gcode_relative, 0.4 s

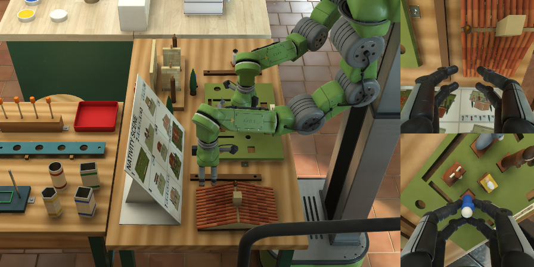R 352 27 75, 1 -1 -100, -65 -76 0, 14, tips 18 -14 147, 18 16 147, -18 6 144, -18 -8 144. L 479 297 90, -1 1 -100, 1 100 1, 34, tips 18 25 146, 18 -25 146, -18 -25 146, -18 25 146. Base. Camera 517 1376 1383, -1 -70 -71, -100 1 1

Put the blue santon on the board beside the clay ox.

T1 G91 G1 X0.0 Y-0.2 Z-4.2 A0.4 B0.1 C0.0 S0.0
T2 G91 G1 X0.0 Y0.0 Z0.0 A0.0 B0.0 C0.0 S33.3
